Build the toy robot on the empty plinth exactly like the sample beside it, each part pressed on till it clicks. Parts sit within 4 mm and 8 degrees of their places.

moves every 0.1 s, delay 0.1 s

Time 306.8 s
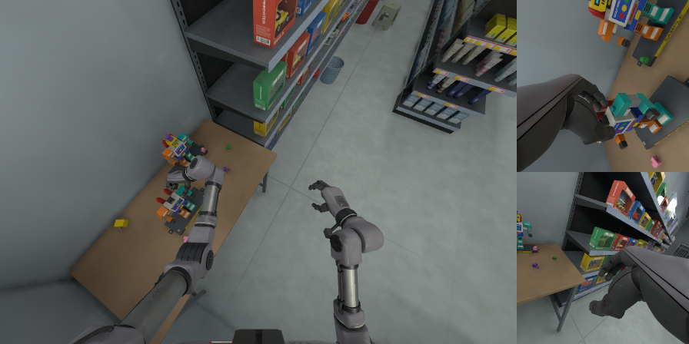C566 R554662293471590531493466594049t515515624i523579625m505579625r489540566l473537560e562650179 L411687307468578446585499448040t515481624i523426625m505426626r489460566l473462559e453644240 E500566

L503499494
hold
hold
hold
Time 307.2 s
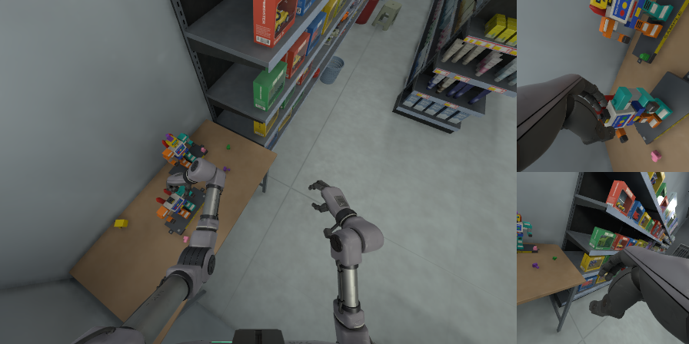C566 R554662293471590531493466594049t515515624i523579625m505579625r489540566l473537560e562650179 L412686305468578446586499448040t515481624i523426625m505426626r489460566l473462559e454646237 E500566

hold
L500504500
L500508500
L500510499
L500509499499500499500
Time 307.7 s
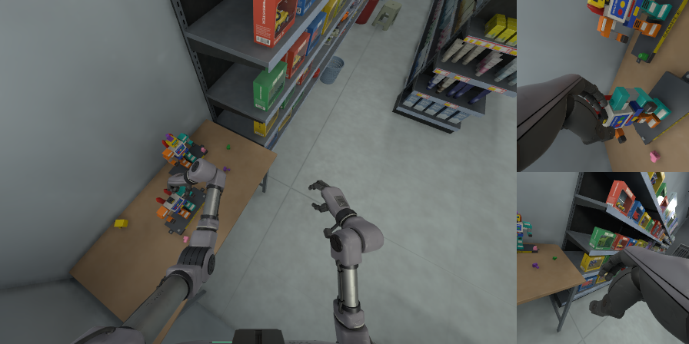C566 R554662293471590531493466594049t515515624i523579625m505579625r489540566l473537560e562650179 L412688305468578446586499448040t515481624i523426625m505426626r489460566l473462559e454646237 E500566

L500508498
L501509497499500498500
L502512495498500497500
L502514494497501497500i500497501
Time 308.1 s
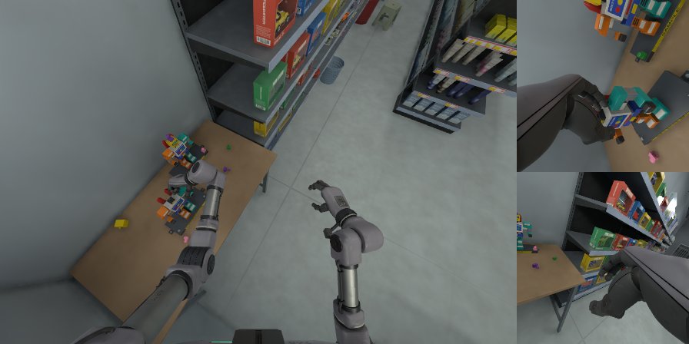C566 R554662293471590531493465594049t515515624i523579625m505579625r489540566l473537560e562650178 L412690304469578445586498448039t515481624i523428625m505426626r489460566l473462559e454646237 E500566

L503516493497501496500i500496501
L504518491496500496500i501494502
L504518491496500496500i501492502
L505517491i501491502
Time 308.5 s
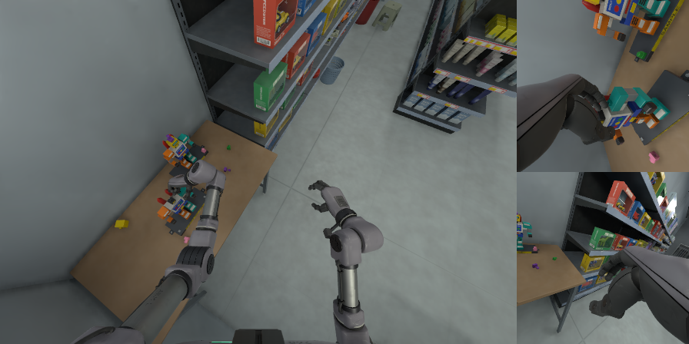C566 R554662294471590531493465594049t515515624i523579625m505579625r489540566l473537560e562650178 L412691304469577445586497448037t515481624i522431624m505426626r489460566l473462559e454646237 E500566

L505512493498501497500i501489503
L505505495499500498500i501488503
L504499498500500499500i501488502
L502493501501500500500i501490501
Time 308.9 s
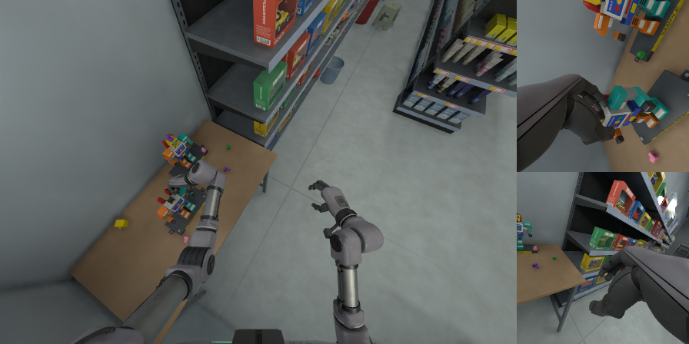C566 R554662293471590531493466594049t515515624i523579625m505579625r489540566l473537560e562650178 L412690304469578445586498449040t515481624i523426626m505426626r489460566l473462559e454646237 E500566

L500490503
L500489502i500499500
L500493500i499506499
Li499507499
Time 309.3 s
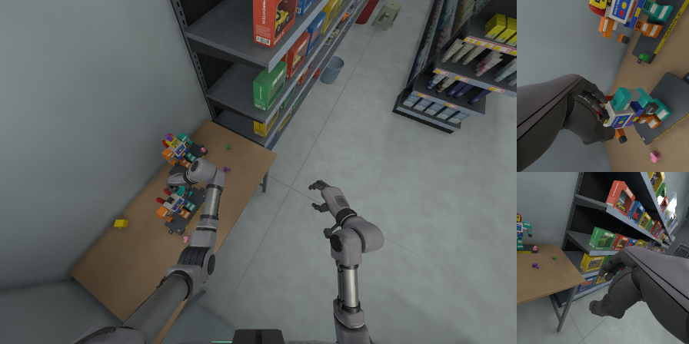C566 R554662293471590531493465594049t515515624i523579625m505579625r489540566l473537560e562650179 L412686305469578446586499448043t515481624i523420626m505426626r489460566l473462559e454646237 E500566

hold
Li500502500
Li500501500
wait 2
L501492484501511495500t500503500i500497500m500496500
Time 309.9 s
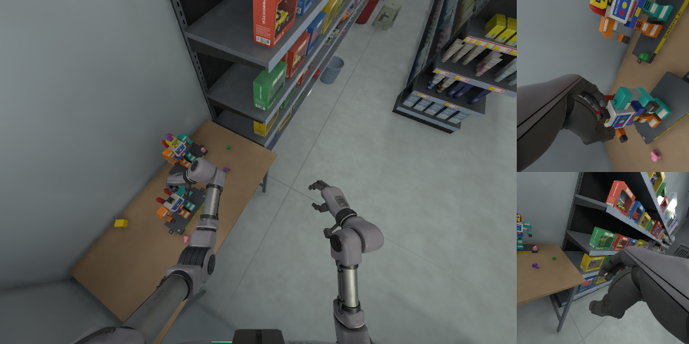C566 R554662293471590531493466594049t515515624i523579625m505579625r489540566l473537560e562650179 L412686305469578446586498448040t515481624i523425625m505426626r489460566l473462559e454646237 E500566

L501484466502521490500t500506500i501494500m500493500
L501487453502527488500
L500495454503527488500
L500503457503527488500
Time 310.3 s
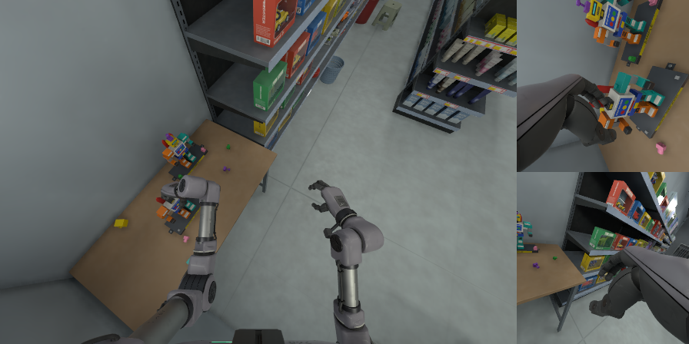C566 R554662293471590531493466594049t515515624i523579625m505579625r489540566l473537560e562650179 L413682292465584458566490426051t515486624i523420625m505419626r489460566l473462559e455651219 E500566

L500508457502527488500
L500513456502527488500
L499518457503527488500
L499524457503527487500
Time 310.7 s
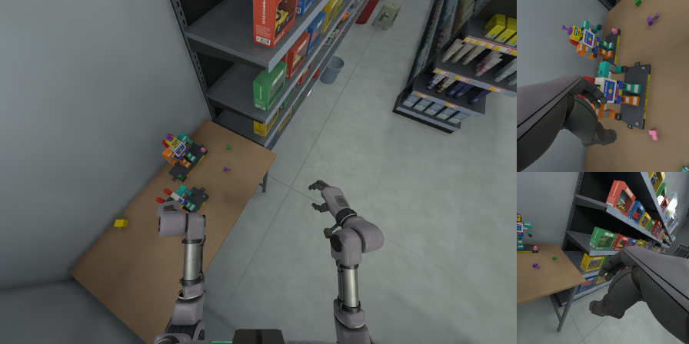C566 R554662293471590531493466594049t515515624i523579625m505579625r489540566l473537560e562650179 L413687272468592477525485404052t515487624i524419625m505419626r489460566l473462559e446651182 E500566

L499528457503527487500
L500532458502526487500
L500536459502525487500
L499540462502524487500
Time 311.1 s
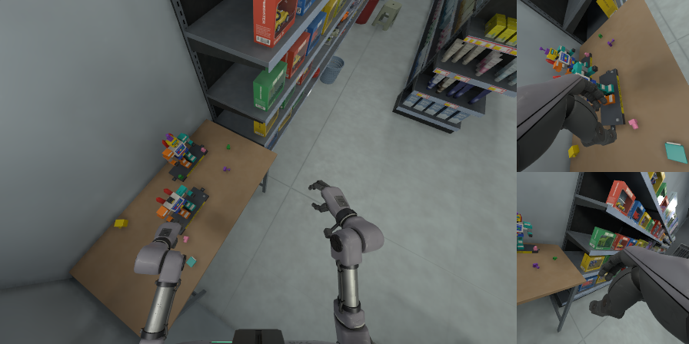C566 R554662293471590531493466594049t515515624i523579625m505579625r489540566l473537560e562650179 L413700255479597490484487402053t515487624i524419625m505419626r489460566l473462559e421636157 E500566

L498542463502522488500
L498544465502521489500
L497545467502520490500
L497543473502517491500
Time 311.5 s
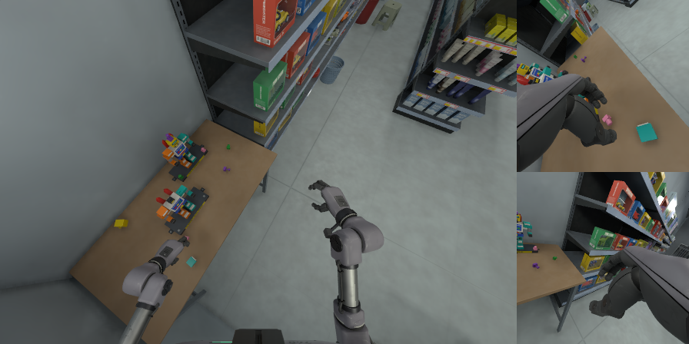C566 R554662293471590531493466594049t515515624i523579625m505579625r489540566l473537560e562650179 L414717241492600498453494412053t515487624i524419625m505419626r489460566l473462559e407626153 E500566

L497540477501514493500
L498530485501510495500
L498519492500506497500
L498510496
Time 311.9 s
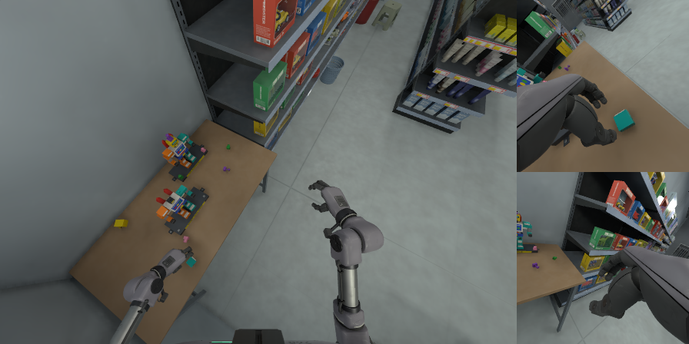C566 R554662293471590531493466594049t515515624i523579625m505579625r489540566l473537560e562650179 L413729235499600500441500420053t515487624i524419625m505419626r489460566l473462559e403627156 E500566

hold
L501501499500500500500
L500500500
hold
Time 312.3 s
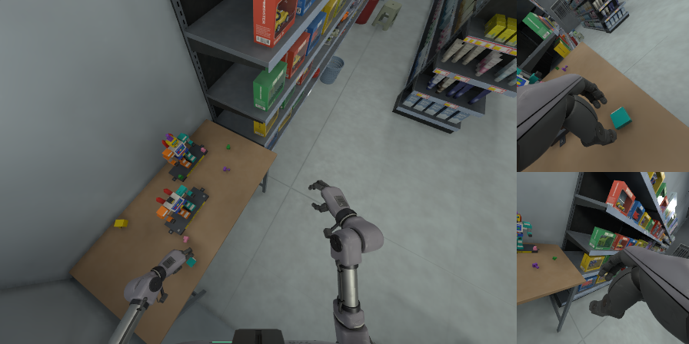C566 R554662293471590531493466594049t515515624i523579625m505579625r489540566l473537560e562650179 L413731234500600500440500420053t515487624i524419625m505419626r489460566l473462559e403627157 E500566

hold
hold
L505513497
L510526495500499500500t500497500i500502500m500502500
L511528496t500493500i500505500m500505500
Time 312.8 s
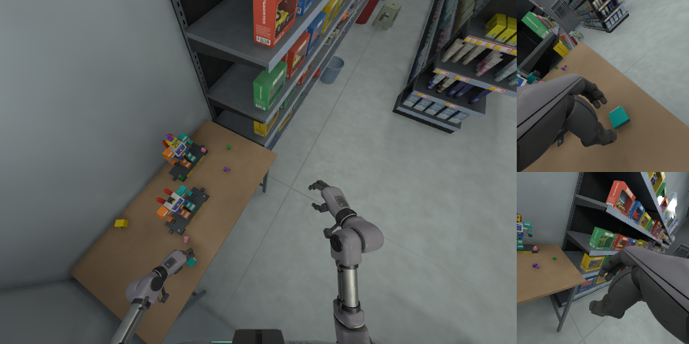C566 R554662293471590531493466594049t515515624i523579625m505579625r489540566l473537560e562650179 L415736233500600500440500420052t515486624i524420625m505419626r489460566l473462559e407631158 E500566

L505520498m500505500
L499511500t500495500i500505500m500505500
Lt500496500i500505500m500505500
L500501500t500496500i500505500m500505500
